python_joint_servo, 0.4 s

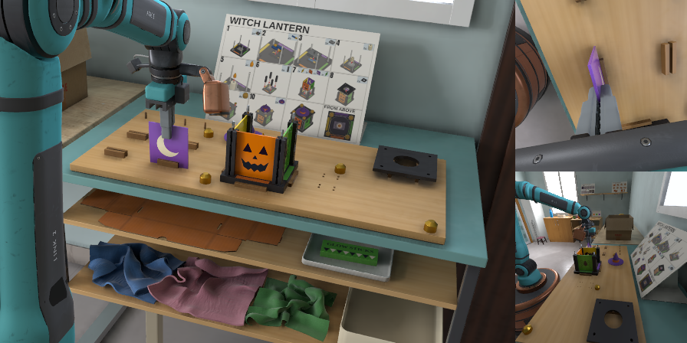R joints -9 2 109 0 67 96, 658 97 100, 5 0 -100, 100 6 5, 2. Camera -422 -457 607, 86 27 -44, 33 -94 7
arm.servo_j([-0.164, 0.027, 1.897, -0.008, 1.166, 1.678])
arm.gripper.move(0.002)

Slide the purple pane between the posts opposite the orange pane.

arm.servo_j([-0.161, 0.023, 1.882, -0.010, 1.188, 1.676])
arm.gripper.move(0.000)
